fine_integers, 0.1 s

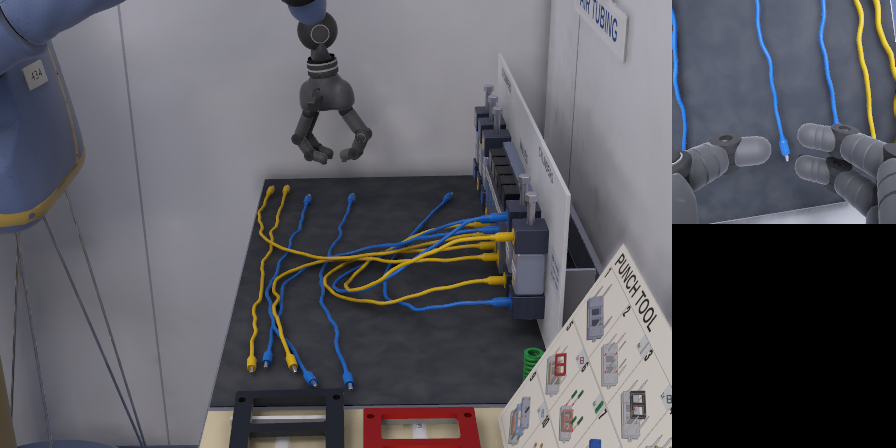R 673 138 115, 10 0 -99, -93 35 -10, 21, tips 0 -23 158, 15 21 160, -15 21 160. Base. Camera 774 -1792 821, -5 91 -40, 100 4 -3
67327,13832,11548,-17453,25119,-907,2091,0,-2265,15807,1517,2066,16006,-1517,2086,16016,0,0,0

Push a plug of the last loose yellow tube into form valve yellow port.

64030,16383,10443,-19487,23838,-222,2135,0,-2290,15839,1517,2005,16032,-1517,2115,16034,-4,-4,-2
